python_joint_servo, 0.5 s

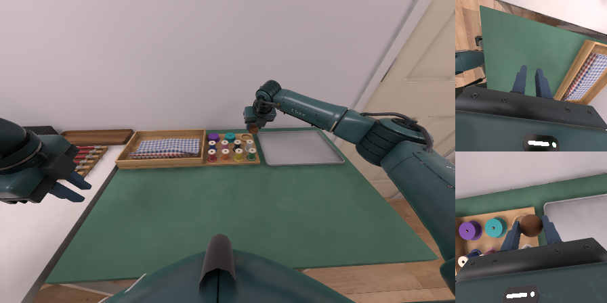R joints 83 25 -81 69 -117 71 41, 673 -142 82, 49 3 -87, 8 -100 1, 42. L joints 98 84 -79 137 -82 97 -37, 317 312 152, 15 0 -99, 99 0 15, 18. Torso joints 283. Base. Camera 113 -4 438, 75 -3 -66, -4 -100 0
right.servo_j([1.456, 0.429, -1.418, 1.200, -2.049, 1.237, 0.720])
right.gripper.move(0.042)
left.servo_j([1.715, 1.473, -1.382, 2.383, -1.437, 1.699, -0.652])
left.gripper.move(0.018)
torso.move(0.283)
base.move(0.000, 0.000, 0.000)

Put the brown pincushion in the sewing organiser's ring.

right.servo_j([1.424, 0.354, -1.438, 1.142, -2.085, 1.195, 0.739])
right.gripper.move(0.040)
left.servo_j([1.715, 1.475, -1.382, 2.383, -1.437, 1.698, -0.653])
